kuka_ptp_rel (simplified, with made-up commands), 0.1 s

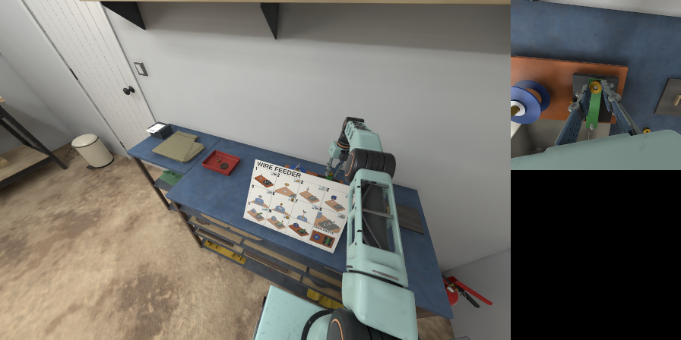R joints -3 75 -3 32 3 73 -17, 728 23 887, -1 0 -100, 32 -95 0, 26. Torso joints 404. Base. Camera -6 165 1542, 65 26 -71, 37 -93 0

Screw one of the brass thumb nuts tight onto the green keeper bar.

PTP_REL {A1 -0.35, A2 0.01, A3 -1.40, A4 0.05, A5 1.53, A6 0.04, A7 11.60}
GRIP(0.0)
